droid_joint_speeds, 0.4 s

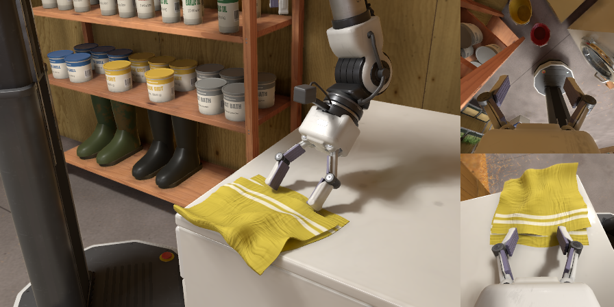R joints 87 22 70 -44 -57 -16, 393 -526 865, -62 -40 -68, -54 84 -1, 73. L joints 115 0 95 0 -20 0, 564 248 986, 0 0 -100, 0 -100 0, 96. Torso joints 845. Camera 214 -1146 1252, 12 89 -44, 99 -16 -4

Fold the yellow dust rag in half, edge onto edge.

[0.11, 0.19, 0.56, -0.84, 0.32, 0.44, 0.26, 0.00, 0.00, 0.00, 0.00, 0.00, 0.00, 0.00, 0.000]
